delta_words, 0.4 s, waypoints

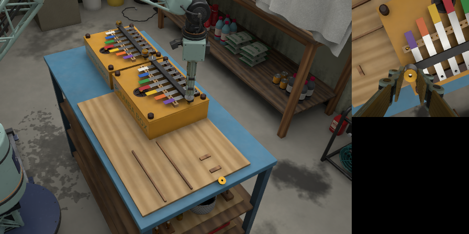R 86 866 1114, 0 100 0, 1 0 100, 29. Base. Camera 1072, 2 68 73, 100 -3 0

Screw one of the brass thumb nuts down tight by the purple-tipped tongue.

R down 7 close 8 B500500500
